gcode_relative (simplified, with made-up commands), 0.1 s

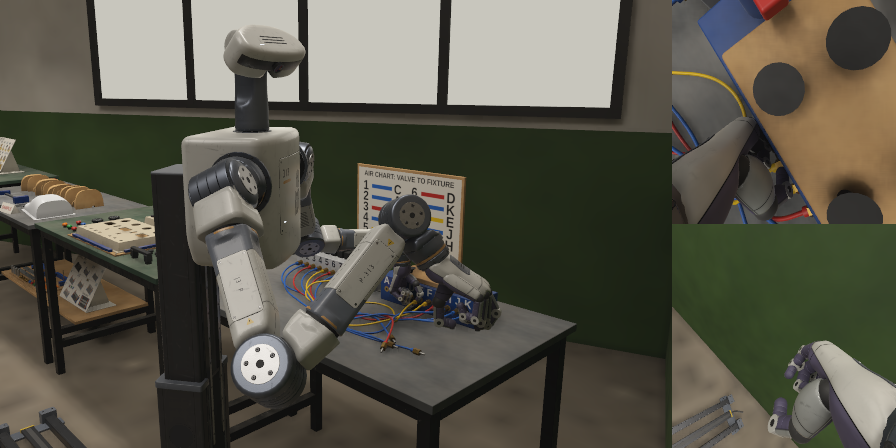R 499 -258 317, 0 0 -100, 100 0 0, 16, tips 17 25 106, 17 69 108, 6 44 74, -10 41 66, -22 40 60. L 370 631 33, 64 -33 -69, 60 -34 72, 1, tips 14 -36 105, 18 -58 108, 6 -46 63, -10 -43 56, -22 -42 51. Base. Camera 479 -1259 728, -19 96 -22, 98 20 0

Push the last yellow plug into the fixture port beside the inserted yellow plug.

T1 G91 G1 X0.0 Y0.0 Z0.0 A0.0 B0.0 C0.0 S16.1
T2 G91 G1 X-0.3 Y-0.5 Z-0.1 A0.3 B0.0 C0.0 S0.0
T2 M100 (thumb) -2.4 10.0 5.5
T2 M100 (index) -2.5 -11.0 7.0
